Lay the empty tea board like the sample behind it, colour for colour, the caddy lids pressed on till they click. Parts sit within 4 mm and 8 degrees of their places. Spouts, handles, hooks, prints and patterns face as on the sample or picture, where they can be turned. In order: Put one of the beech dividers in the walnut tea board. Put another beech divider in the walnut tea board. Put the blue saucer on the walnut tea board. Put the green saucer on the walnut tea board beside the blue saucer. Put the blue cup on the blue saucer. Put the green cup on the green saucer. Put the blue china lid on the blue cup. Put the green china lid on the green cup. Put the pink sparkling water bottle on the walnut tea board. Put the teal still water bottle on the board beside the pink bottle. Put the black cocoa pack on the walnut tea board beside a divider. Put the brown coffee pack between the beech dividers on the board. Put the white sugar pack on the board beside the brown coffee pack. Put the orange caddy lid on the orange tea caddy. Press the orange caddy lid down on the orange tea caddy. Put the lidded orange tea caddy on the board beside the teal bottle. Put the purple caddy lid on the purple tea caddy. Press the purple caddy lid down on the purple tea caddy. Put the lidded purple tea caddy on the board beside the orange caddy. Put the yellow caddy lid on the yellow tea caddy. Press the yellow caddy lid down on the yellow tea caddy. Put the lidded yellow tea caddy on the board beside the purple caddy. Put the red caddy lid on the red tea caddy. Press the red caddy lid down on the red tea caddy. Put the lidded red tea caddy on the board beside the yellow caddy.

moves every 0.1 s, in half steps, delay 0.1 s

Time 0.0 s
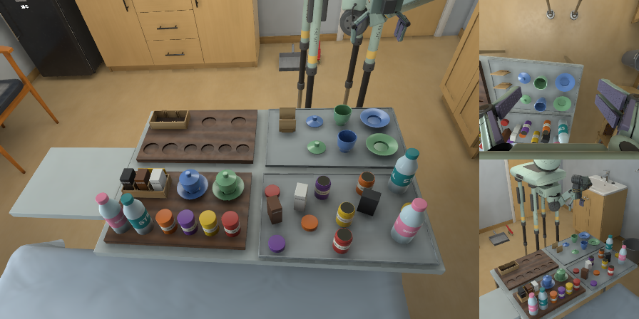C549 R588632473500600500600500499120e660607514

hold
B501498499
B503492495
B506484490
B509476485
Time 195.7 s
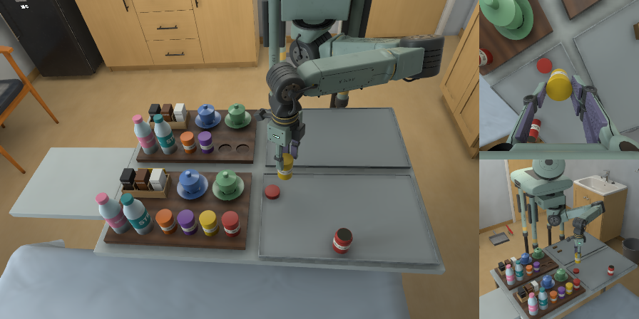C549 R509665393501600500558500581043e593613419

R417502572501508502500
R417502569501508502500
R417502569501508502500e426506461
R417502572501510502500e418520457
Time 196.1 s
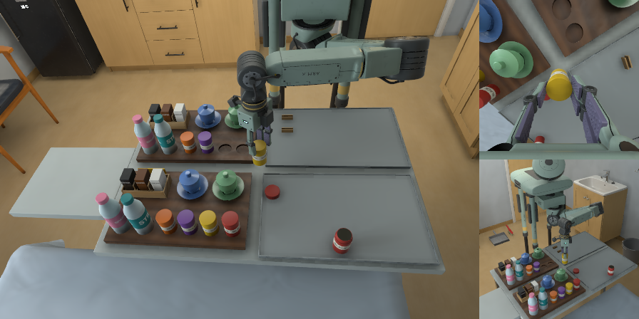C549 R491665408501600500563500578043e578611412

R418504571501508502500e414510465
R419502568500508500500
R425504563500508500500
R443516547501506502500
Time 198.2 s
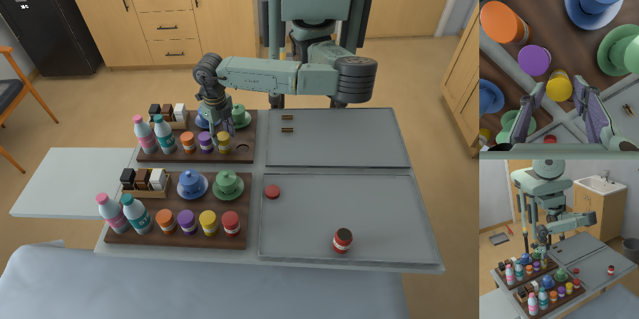C549 R467678429500600500570499572054e553615403

R500488500
R502474499500500500504
R504458495
R510448487500498500500
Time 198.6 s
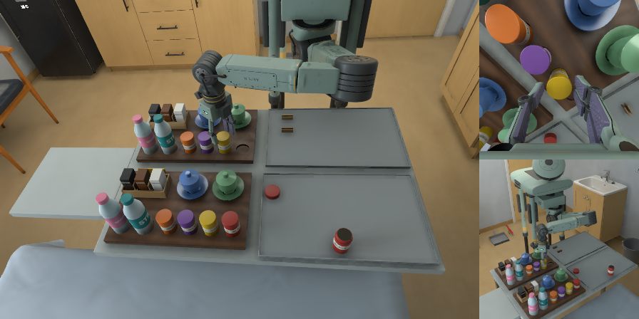C549 R467674429500600501570499572058e554612404

R526458465500496500500
R544474442500492500500
R559496429500490500500
R564510422499490498500
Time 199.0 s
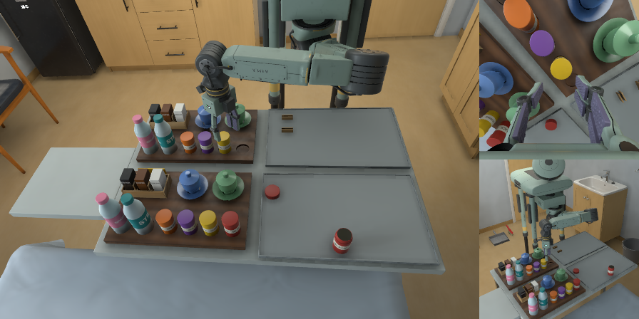C549 R474667420500600500567500575057e565612406

R565518419499490498500
R563524418500488500500
R567528415500488500500
R566526418499490498500
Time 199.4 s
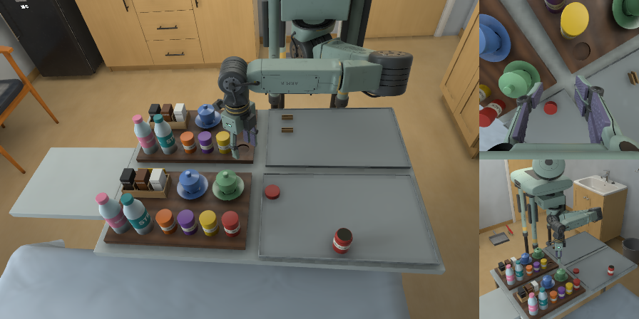C549 R488671403500600501560499580057e579618409

R564526422499490498500
R561526425499490498500
R545534444497492500500
R531542462
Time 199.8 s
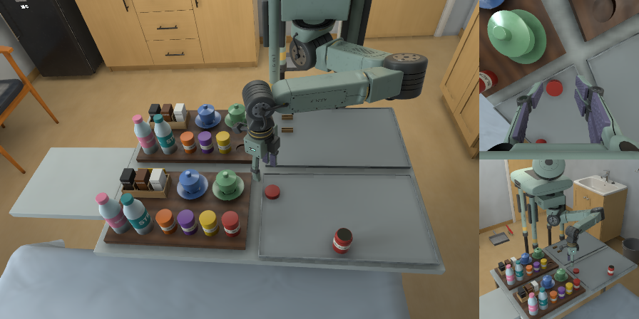C549 R501677387500600501554499584057e588623412

R514540482500498500500
R504530492
R500516500
hold
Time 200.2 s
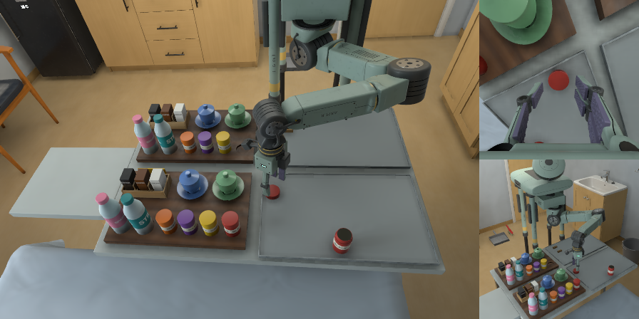C549 R504684383500600501553499585057e589626412

R498500501
hold
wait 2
R500506500
R499514498
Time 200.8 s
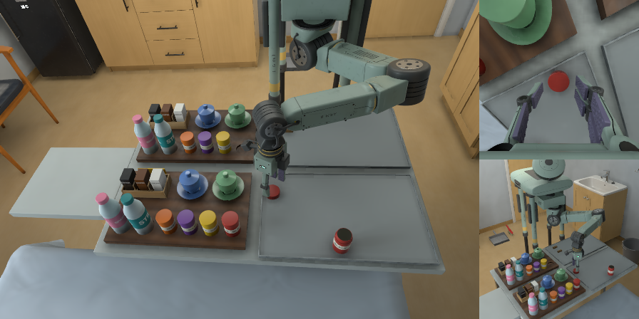C549 R504684384500600500553499585057e589626412

R499526498
R500532500
R500528500
R500520500
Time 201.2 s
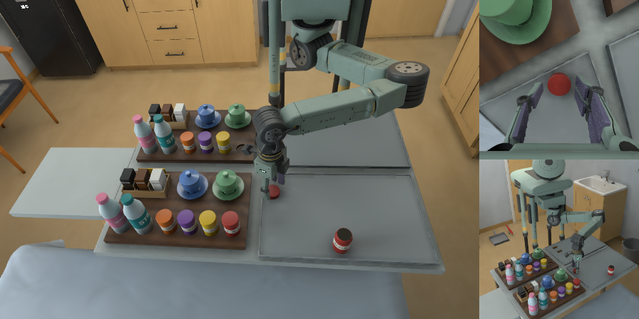C549 R504690383500600501553499585057e589629412

R500510500
hold
hold
R500500500500500500471
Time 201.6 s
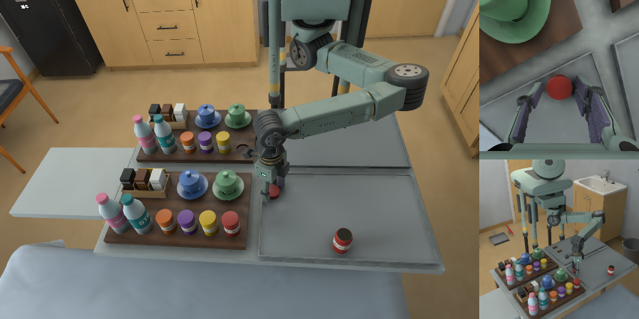C549 R504692383500600500553499585057e589630411

hold
hold
hold
hold
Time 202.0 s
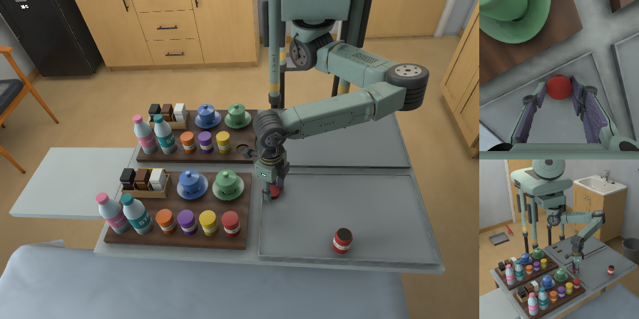C549 R504692383500600501553499585044e589630411

hold
hold
hold
R500494500
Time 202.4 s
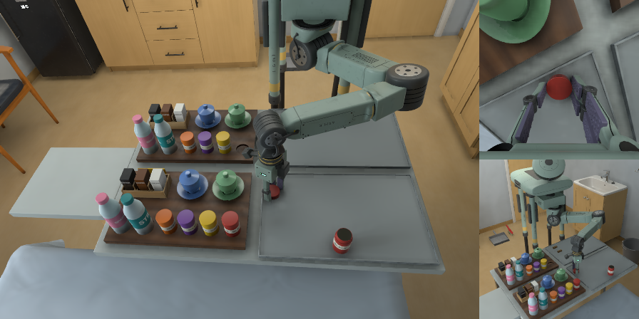C549 R504692383500600500553499585043e589630411

R500482500
R500462500
R500440500
R507432492500498500500
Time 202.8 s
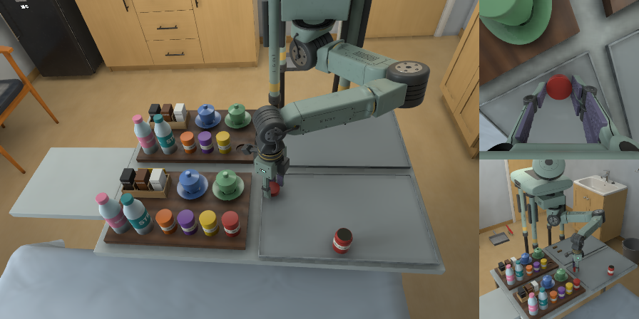C549 R504684383500600500553500585043e589626412

R517442482500494500500
R534458465500490500500
R551472445500486500500
R564480432500482500500
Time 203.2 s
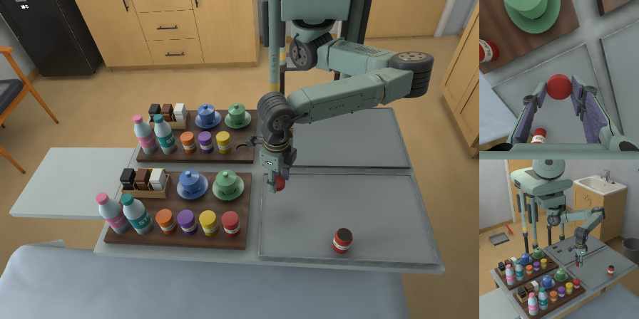C549 R510675376500600500547500588043e591622415

R571482425499480498500
R570480423499478498500
R571480422499478498500
R571482422499480498500
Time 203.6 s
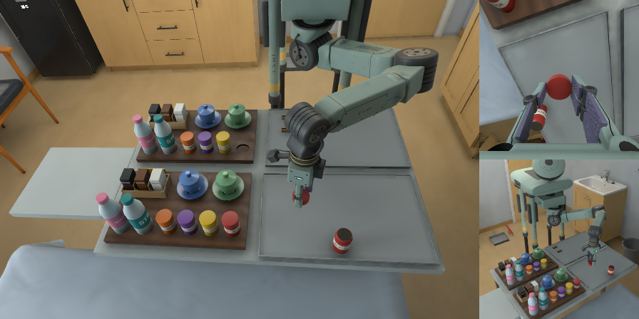C549 R525670360500600501533499594043e594621417

R573482423499480498500
R566482428497480500500
R563482431497480500500
R554494442499484498500
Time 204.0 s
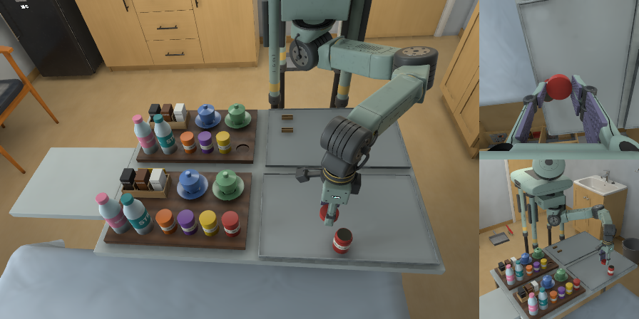C549 R540666345500600500519500598043e593620416

R536514461499490498500
R517528480
R507528492
R502520499500498500500
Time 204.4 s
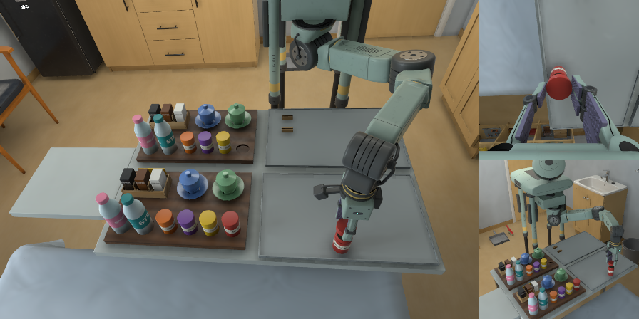C549 R545671339501600500515500599043e592623415

R497510500
R497504500500500500500
hold
hold
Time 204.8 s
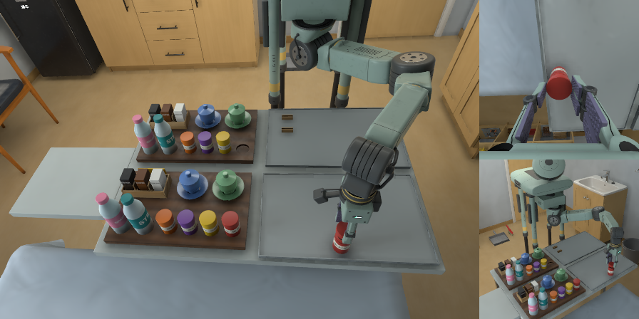C549 R545672339501600500514500599043e592623415

hold
R500508500
R500516500
R500522500
R500524500
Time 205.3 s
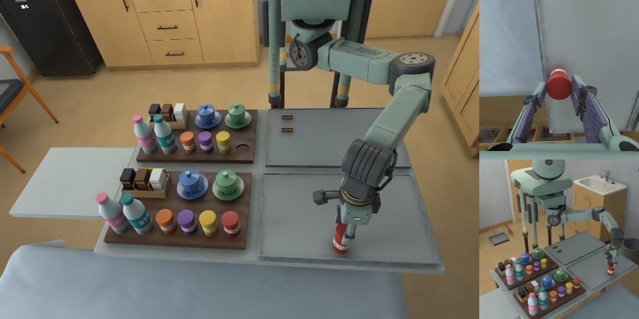C549 R545675339501600500514500599043e593625415

R502522499
R502516499500500500510
hold
hold
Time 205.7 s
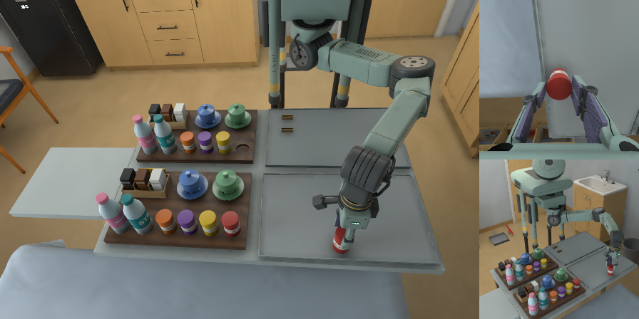C549 R545678339501600500514500599051e593626415

hold
hold
R500492500
R500486500
R498482501
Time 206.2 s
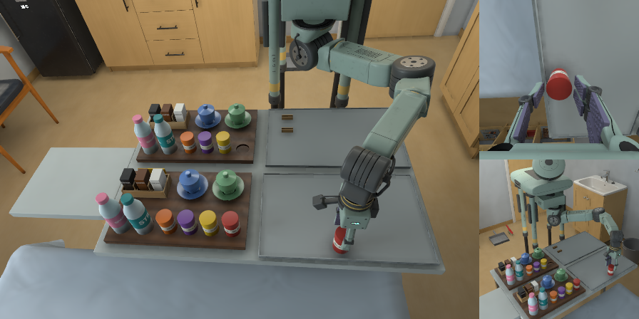C549 R545677339501600500514500599054e593626415

R498482501
R500488500
hold
hold
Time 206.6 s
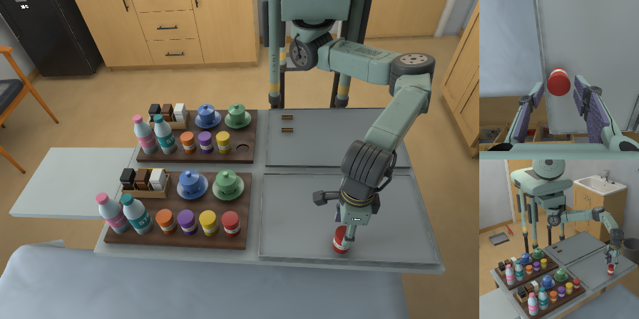C549 R545674339501600500514500599054e593624415

R500502500500500500467
hold
R500500500
hold
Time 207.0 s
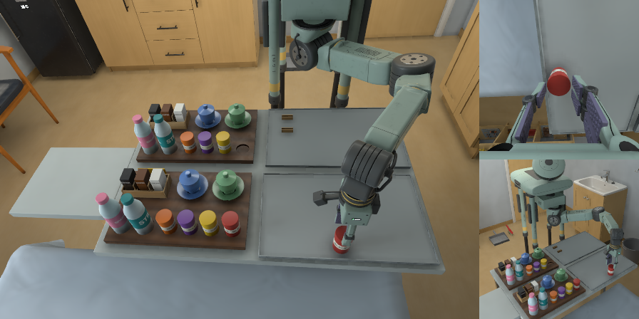C549 R545674339501600500514500599038e593624415

hold
hold
hold
R500506500
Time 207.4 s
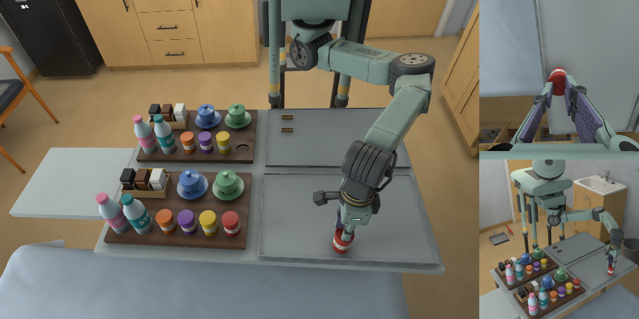C549 R545674339501600500514500599021e593624415

R500512500
R500518500
R500522500
R500528500
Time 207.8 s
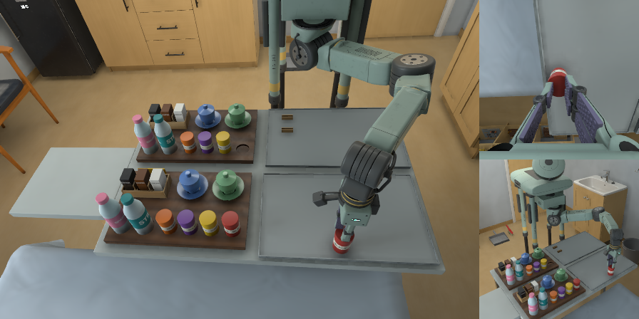C549 R545675339500600500514500599021e593625415

R502534499
hold
R502530499
R502522499
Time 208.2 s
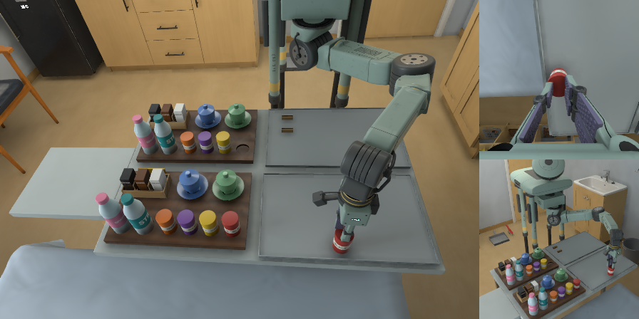C549 R545676339500600499514500599021e593625415

R502512499
R502502499
R500492500500500500536
R500492500
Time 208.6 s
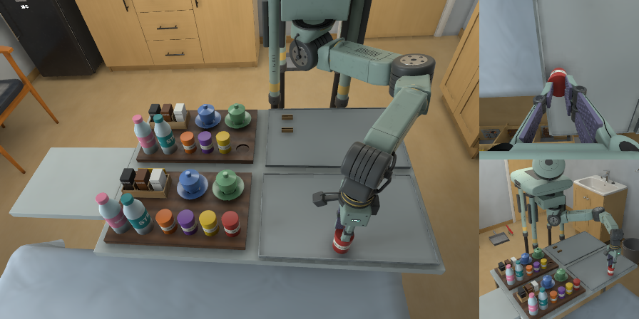C549 R545675339500600500514500599022e593625415

R500494500
hold
hold
hold
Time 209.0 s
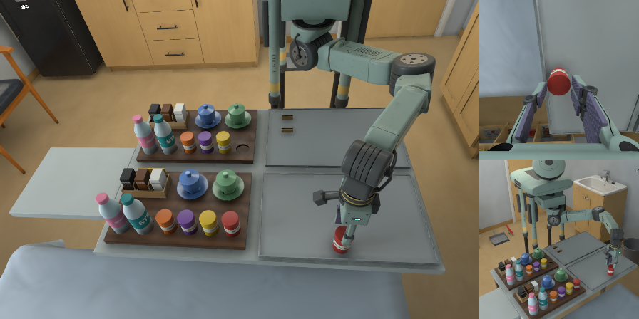C549 R545674339500600500514500599053e593624415

hold
hold
R500502500
R500510500
R500520500
